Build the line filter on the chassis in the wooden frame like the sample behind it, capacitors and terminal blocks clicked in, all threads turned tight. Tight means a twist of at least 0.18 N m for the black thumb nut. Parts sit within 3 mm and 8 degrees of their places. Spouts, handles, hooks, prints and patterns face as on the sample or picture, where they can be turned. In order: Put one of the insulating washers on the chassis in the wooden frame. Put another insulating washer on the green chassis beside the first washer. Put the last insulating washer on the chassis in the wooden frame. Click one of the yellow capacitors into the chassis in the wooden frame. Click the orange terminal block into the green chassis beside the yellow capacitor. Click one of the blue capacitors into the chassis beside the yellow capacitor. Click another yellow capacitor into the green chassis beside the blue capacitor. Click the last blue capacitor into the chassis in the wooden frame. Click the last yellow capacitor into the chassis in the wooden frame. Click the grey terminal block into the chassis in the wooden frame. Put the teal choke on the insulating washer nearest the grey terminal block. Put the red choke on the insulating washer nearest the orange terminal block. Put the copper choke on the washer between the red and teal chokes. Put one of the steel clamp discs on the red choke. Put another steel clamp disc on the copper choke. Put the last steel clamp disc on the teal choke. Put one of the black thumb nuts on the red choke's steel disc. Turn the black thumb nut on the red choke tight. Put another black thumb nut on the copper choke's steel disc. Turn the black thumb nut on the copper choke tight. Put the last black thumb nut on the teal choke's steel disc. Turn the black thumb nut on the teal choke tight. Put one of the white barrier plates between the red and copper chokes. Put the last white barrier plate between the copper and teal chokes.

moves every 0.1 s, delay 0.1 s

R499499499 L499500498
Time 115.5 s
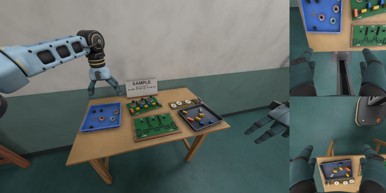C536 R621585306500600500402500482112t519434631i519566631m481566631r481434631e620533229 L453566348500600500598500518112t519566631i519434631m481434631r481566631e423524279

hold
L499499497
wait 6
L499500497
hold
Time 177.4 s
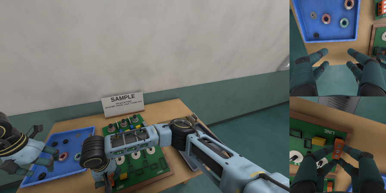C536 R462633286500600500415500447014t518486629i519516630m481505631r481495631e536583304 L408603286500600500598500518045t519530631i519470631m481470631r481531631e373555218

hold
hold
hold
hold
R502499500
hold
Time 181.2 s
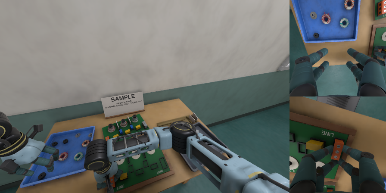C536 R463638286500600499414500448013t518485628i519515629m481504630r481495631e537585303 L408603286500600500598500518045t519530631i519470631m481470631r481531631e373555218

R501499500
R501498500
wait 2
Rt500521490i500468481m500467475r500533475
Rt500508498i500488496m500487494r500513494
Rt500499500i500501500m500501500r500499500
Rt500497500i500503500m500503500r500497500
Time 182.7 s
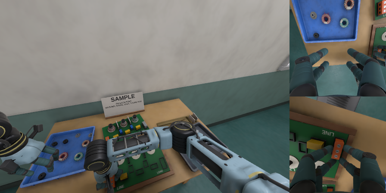C536 R463638286500600500415500448021t518483629i519520630m481511631r481488631e537585303 L408603286500600500598500518045t519530631i519470631m481470631r481531631e373555218

Rt500498501
hold
Ri500501500
R501499499t500499501m500501500
R501496499
R501491499i500501501
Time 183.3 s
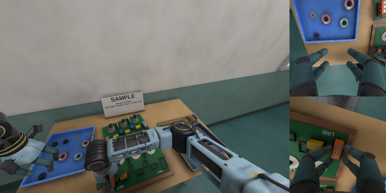C536 R463638286500600500415500448023t518480631i519520630m481520631r481480631e537585303 L408603286500600500598500518045t519530631i519470631m481470631r481531631e373555218

R501485499
R501480499
R502481499
R502485500t500495500i500505500m500505500r500495500
R507491501500501500500
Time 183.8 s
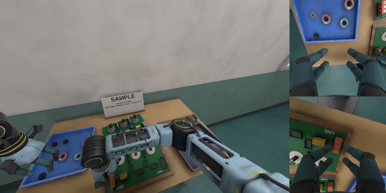C536 R463631286500600500415500448025t518480631i519521631m481520631r481480631e537583304 L408603286500600500598500518045t519530631i519470631m481470631r481531631e373555218

R514496503500503500500
R528499506500505500500
R542500510500508500500
R554500513500510499500e552500509
R561500514500512499500
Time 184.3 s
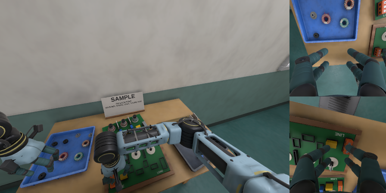C536 R473629289499600500411499454034t518475631i519525631m481525631r481475631e545583306 L408603286500600500598500518045t519530631i519470631m481470631r481531631e373555218

R564500515500513499500
R565500515500513499500
R565500515500513499500
R565500515500513499500
R565500515500513499500
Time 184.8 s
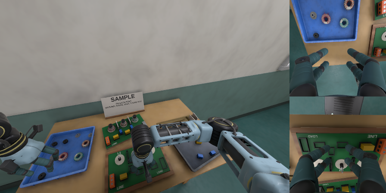C536 R501629296499600500404499472034t518475631i519525631m481525631r481475631e573582306 L408603286500600500598500518045t519530631i519470631m481470631r481531631e373555218

R565500515500513499500
R565500514499512499500
R564500515500512499500
R565500515500513499500
R565500515500513499500
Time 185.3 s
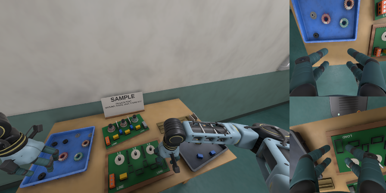C536 R529629302499600500400499491034t518475631i519525631m481525631r481475631e602576293 L407603286500600500598500518045t519530631i519470631m481470631r481531631e373555218

R564499515500513499500
R564500515500513499500
R564500515500513499500
R563500515500512499500
R560499514500512499500
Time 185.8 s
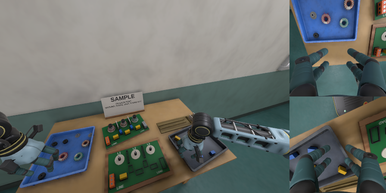C536 R557630309500600500401500511034t518475631i519525631m481525631r481475631e620564271 L407603286500600500598500518045t519530631i519470631m481470631r481531631e373555218

R554499513500511499500
R541503509500508500500
R528507506500505500500
R515506503501503499500
R506503501
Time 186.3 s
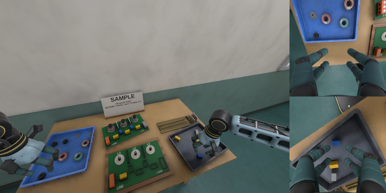C536 R576631314499600499403499523034t518475631i519525631m481525631r481475631e624556259 L407603286500600500598500518045t519530631i519470631m481470631r481531631e373555218

hold
hold
hold
hold
R499500499
R498500498
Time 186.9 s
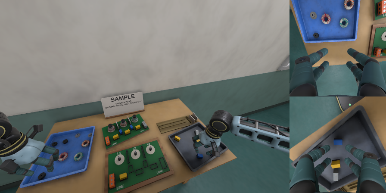C536 R577632314500600500403500524034t518475631i519525631m481525631r481475631e625556258 L407603286500600500598500518045t519530631i519470631m481470631r481531631e373555218

hold
hold
hold
R501506500
R501512500
R501516499
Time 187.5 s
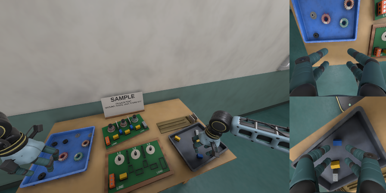C536 R577632314500600500403500524034t518475631i519525631m481525631r481475631e625556258 L407603286500600500598500518045t519530631i519470631m481470631r481531631e373555218

R501516499
R500514499
R500510499
R500507499
R500504499
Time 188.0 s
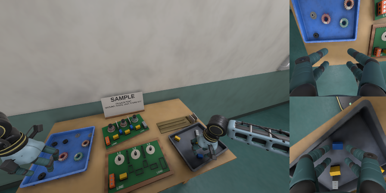C536 R577639314500600500403500524034t518475631i519525631m481525631r481475631e624558260 L407603286500600500598500518045t519530631i519470631m481470631r481531631e373555218

hold
hold
hold
R500500499t500512500i500487500m500488500r500512500
hold
Rt500512500i500487500m500488500r500513500
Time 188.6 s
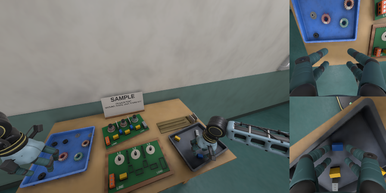C536 R577640314500600500403500524030t518477631i519523631m481523631r481477631e624558260 L407603286500600500598500518045t519530631i519470631m481470631r481531631e373555218

Rt501503498i500493497m500496498r500505498
Rt501511494i500481491m500487493r500513493
Rt500518490i500470483m500478487r500522486
Rt500520490i500469483m500478487r500521487
Rt500522490i500467482m500482489r500518489
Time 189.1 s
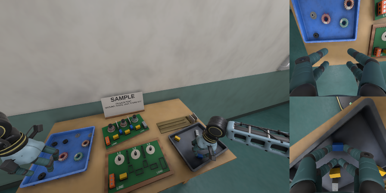C536 R577640314500600500403500524019t519483630i519518631m481506627r481494627e624558260 L407603286500600500598500518045t519530631i519470631m481470631r481531631e373555218

Rm500482490
Rt500521491
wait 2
R500495500
R499489499
R495480498500501500500
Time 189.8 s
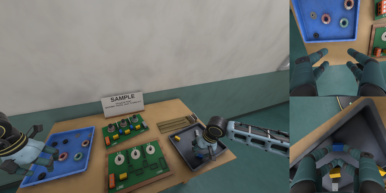C536 R577640314500600500403500524018t519483630i519518631m481505627r481495626e624558260 L407603286500600500598500518045t519530631i519470631m481470631r481531631e373555218

R488474496500504500500
R474475494500508500500
R461481492500513500500
R450489490500517501500
R443495488500519501500e485520538
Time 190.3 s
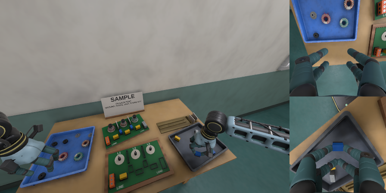C535 R569630313501600500405500533018t519483630i519518631m481505627r481495626e624559262 L407603286500600500598500518045t519530631i519470631m481470631r481531631e373555219

R440498487499520501500
R439499487500520500500
R439500486500520500500
R438500486500521500500
R439500486500521501500
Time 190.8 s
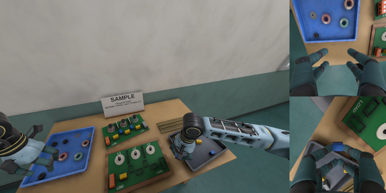C536 R543629308501600500419501559018t519483630i519518631m481505627r481495626e614569281 L407603286500600500598500518045t519530631i519470631m481470631r481531631e373555218

R439499487500521501500
R439499487500521501500
R438499487500521501500
R438500486501520501500i501467482e439516527
R440500486501520501500i501467482
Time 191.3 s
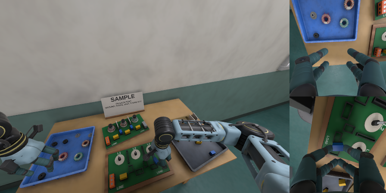C536 R515629302501600499442501582018t519483630i519518631m481505627r481495626e591581299 L407603286500600500598500518045t519530631i519470631m481470631r481531631e373555218

R444505487500519501500i501467482
R450509489500517501500i501467482
R463513491500513501500i502467482
R476513494501509501500i502467482
R488510497i502467482
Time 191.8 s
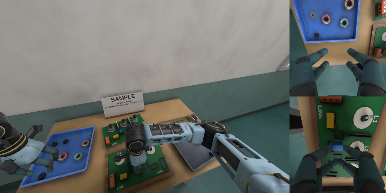C536 R492632297501600499466501594018t519483630i519518631m481505627r481495626e566587305 L408603286500600500598500518045t519530631i519470631m481470631r481531631e373555218

Ri502467482
Ri502467482
R501500499500500501500i502467482
Ri502467482
Ri502467482
R502500500i502467482
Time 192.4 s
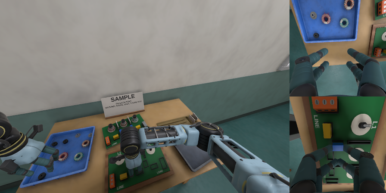C536 R488635297500600500470500595018t519483630i519518631m481505627r481495626e563588305 L408603286500600500598500518045t519530631i519470631m481470631r481531631e373555218

R502501500i502467482
R502502500i502467482
R502503499t499521492i502467482
R502504499i502467482
R501504499i502467482
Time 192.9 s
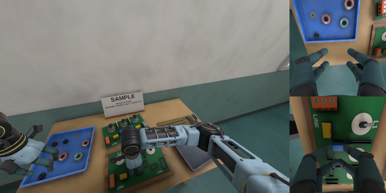C536 R488635297500600500470500595018t518483630i519518631m481505627r481495626e564588305 L408603286500600500598500518045t519530631i519470631m481470631r481531631e373555218

R501504499t500521491i502467482
R500503499i502467482
Ri502467482
Ri502467482
Ri502467482
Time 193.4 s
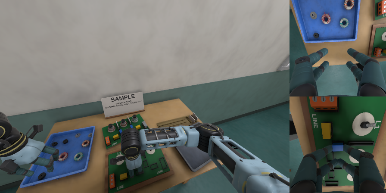C536 R488637297500600500470500595018t518483631i519518631m481505627r481495626e564589304 L408603286500600500598500518045t519530631i519470631m481470631r481531631e373555218

Ri502467482
Ri502467482
Ri502467482
Ri502467482
R501500499i502467481
R502500499i502467481
Ri502467482
Ri502467481
Ri502467481
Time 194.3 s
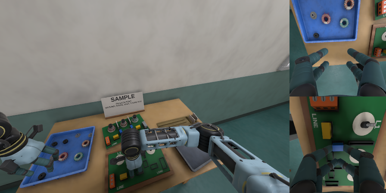C536 R488637297500600500470500595018t518483631i519518631m481505627r481495626e564589304 L408603286500600500598500518045t519530631i519470631m481470631r481531631e373555218

Ri502467481
Ri502467481
R501501499t501528485i502457470m500473480r500527480
R501503499t501530484i501456468m500471478r500529478
R500506499t500530483i501455466
R500508499i501455466m500471477r500529477
R501511499i501455466
R501513499i501455467
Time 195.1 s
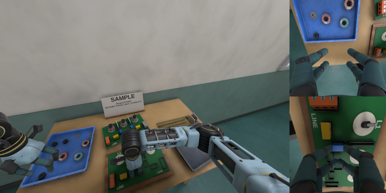C536 R488638297500600500470500595018t518484630i519518631m481505626r481495626e564590304 L407603286500600500598500518045t519530631i519470631m481470631r481531631e373555218

R501514499t501530483i500456469
R501515499
R501513499499499498500
R500509499
R500505500
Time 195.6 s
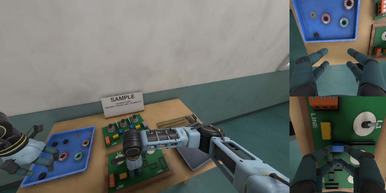C535 R488639297498600500470499595017t519484629i519518630m481505626r481495626e565590305 L407603287500600500598500518045t519530631i519470631m481470631r481531631e373555219

R500501499
R500500499
R500500499
hold
hold
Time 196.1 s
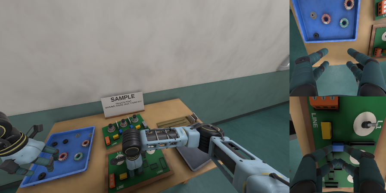C536 R488638297500600500469500595018t519484629i519518630m481505626r481495626e564590304 L407603286500600500598500518045t519530631i519470631m481470631r481531631e373555218

R500499499
R500498499
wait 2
Rt500516493i500474488m500484490r500516490
Rt500500499i500500499m500499500r500499500
Rt500498500i500502500m500502500r500498500
Rt500497500i500503500m500503500r500497500
